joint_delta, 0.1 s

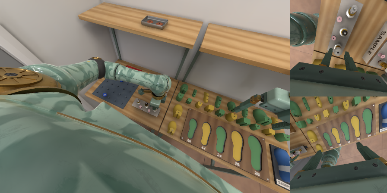R joints 98 55 -93 117 127 -108 96, 405 -243 292, 0 0 -100, 0 -100 0, 110. L joints 55 35 -82 114 91 -109 -145, 344 120 97, 0 0 -100, 98 22 0, 38. Torso joints 435. Base. Head 32 59. Camera 94 36 631, 43 27 -86, 54 -84 0

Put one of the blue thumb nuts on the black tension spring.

R500500500500500500501500 L507549511516513514686500 B500500500
